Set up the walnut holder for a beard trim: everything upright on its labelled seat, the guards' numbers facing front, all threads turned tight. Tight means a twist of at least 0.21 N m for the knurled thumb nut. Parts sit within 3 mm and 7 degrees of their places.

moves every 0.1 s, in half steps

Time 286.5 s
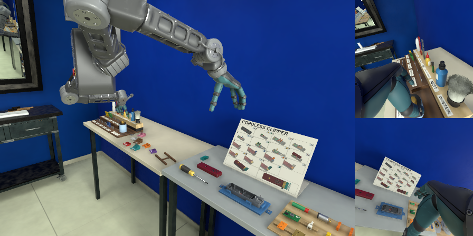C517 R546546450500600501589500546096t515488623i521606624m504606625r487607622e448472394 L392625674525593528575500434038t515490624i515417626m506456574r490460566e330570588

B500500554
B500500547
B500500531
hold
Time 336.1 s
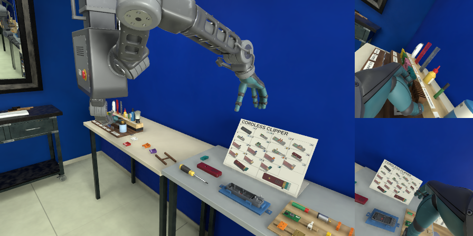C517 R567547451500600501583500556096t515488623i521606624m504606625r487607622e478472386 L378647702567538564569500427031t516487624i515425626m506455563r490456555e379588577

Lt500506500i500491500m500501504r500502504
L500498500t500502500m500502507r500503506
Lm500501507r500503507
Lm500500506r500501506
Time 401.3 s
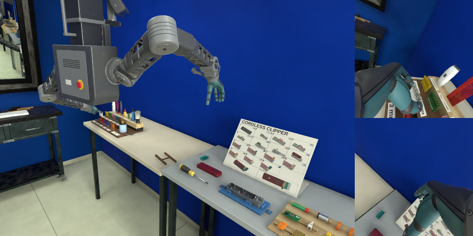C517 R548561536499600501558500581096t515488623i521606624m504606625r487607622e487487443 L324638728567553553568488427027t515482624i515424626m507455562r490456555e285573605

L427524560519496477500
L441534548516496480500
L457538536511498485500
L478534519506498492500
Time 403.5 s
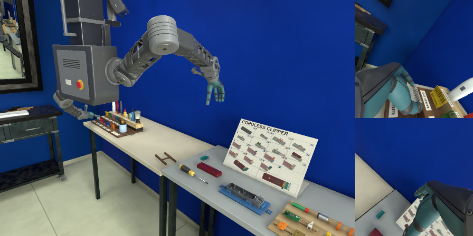C517 R548561536499600501558500581096t515488623i521606624m504606625r487607622e487487443 L315650737570537561568491427028t514482624i515424626m507455562r490456555e306585614

L503510495510498510500
L501512496510498510500
L502512498
L500512498
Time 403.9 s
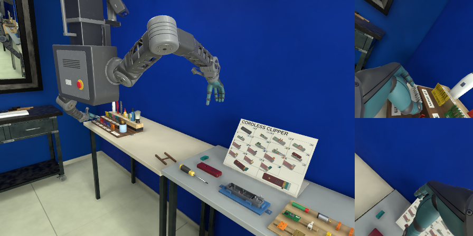C517 R548561536499600501558500581096t515488623i521606624m504606625r487607622e487487443 L315653736567538564569500427028t514482624i515424626m507455562r490456555e311588613

L498510500
L500512500
L500512500
L500506500
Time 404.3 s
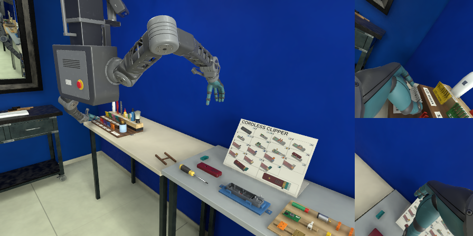C517 R548561536499600501558500581096t515488623i521606624m504606625r487607622e487487443 L315655737567537564569501428028t515482624i515424626m507455562r490456555e314588616

L500500500
hold
hold
hold
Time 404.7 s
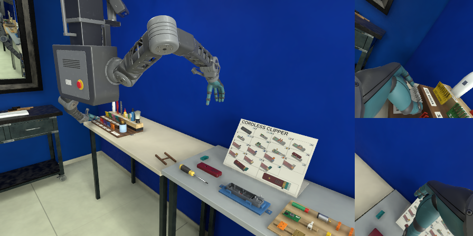C517 R548561536499600501558500581096t515488623i521606624m504606625r487607622e487487443 L315654737567537564569500428028t515483624i515424626m507455562r490456555e313588616

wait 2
Lt500492499i500507499
Lt500497500i500502500
L502500498t500501500i500499500
Lt500503500i500497500
L500500500t500505500i500495500
Lt500505500i500494500m500501505r500502504
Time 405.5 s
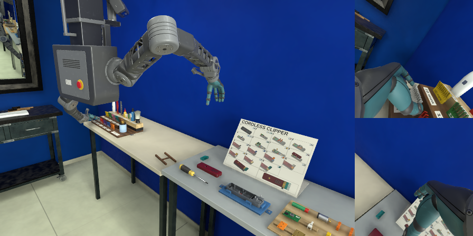C517 R548561536499600501558500581096t515488623i521606624m504606625r487607622e487487443 L315655736567538564569500428033t515486624i515421626m507455562r490456555e313588615

Li500497500m500501506r500501505
Lt500501500m500500507r500501505
Lm500500506r500501505
Lm500500505r500501505
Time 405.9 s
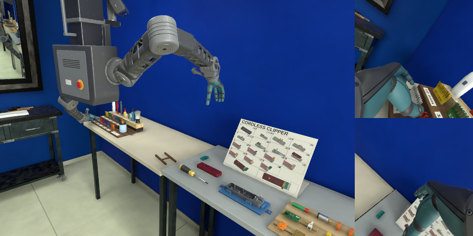C517 R548561536499600501558500581096t515488623i521606624m504606625r487607622e487487443 L315654736567538564569500428037t515489624i515417626m507456571r490458562e313588615

L500498498r500501504
L495494495m500500502
L489488488r500501501
L479474480
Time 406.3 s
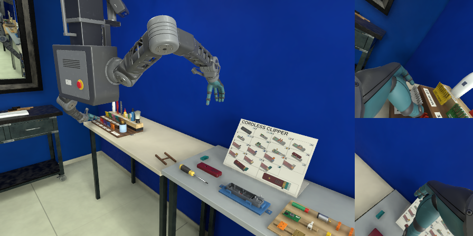C517 R548561536499600501558500581096t515488623i521606624m504606625r487607622e487487443 L314653735567538564569500428037t515489624i515417626m507456574r490459566e311588613

L473458471
L468436468
L468418468
L466406469
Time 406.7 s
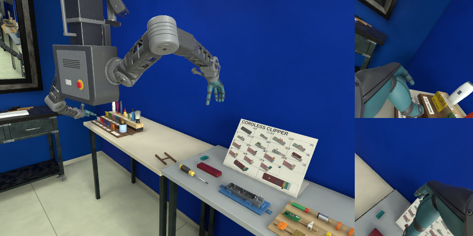C517 R548561536499600501558500581096t515488623i521606624m504606625r487607622e487487443 L308641729567538564569500428037t515489624i515417626m507456574r490460566e297586600

L466402467
L465400465
L465400463
L465406463
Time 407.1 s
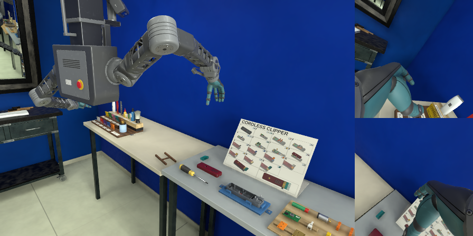C517 R548561536499600501558500581096t515488623i521606624m504606625r487607622e487487443 L300620722567538564569501428037t515489624i515417626m507456574r490460566e281575588

L465416465
L473436473
L481458482
L492478492
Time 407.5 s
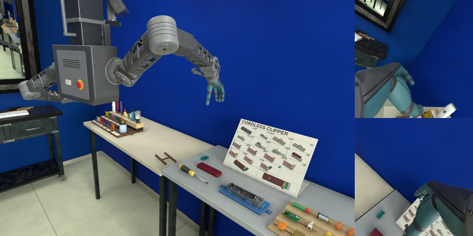C517 R548561536499600501558500581096t515488623i521606624m504606625r487607622e487487443 L294606716567538564569501428037t515489624i515417626m507456574r490460566e272564581

hold
hold
L500502500
hold
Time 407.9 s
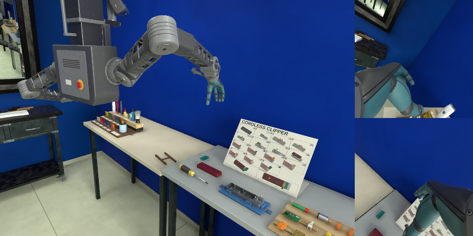C517 R548561536499600501558500581096t515488623i521606624m504606625r487607622e487487443 L294605715567538564569501428037t515489624i515417626m507456574r490460566e272563581

hold
hold
hold
hold
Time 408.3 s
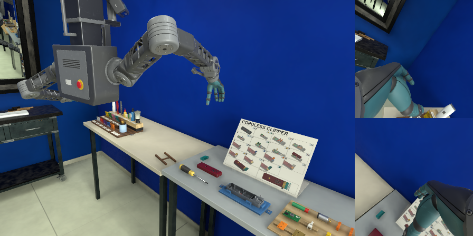C517 R548561536499600501558500581096t515488623i521606624m504606625r487607622e487487443 L294605715567538564569501428037t515489624i515417626m507456574r490460566e272563581

hold
hold
hold
hold
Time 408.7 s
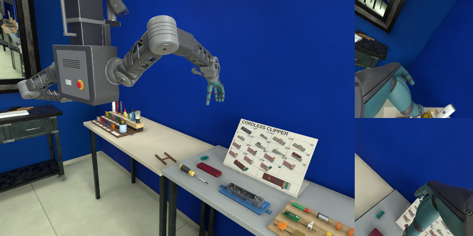C517 R548561536499600501558500581096t515488623i521606624m504606625r487607622e487487443 L294605715567538564569501428037t515489624i515417626m507456574r490460566e272563581

done
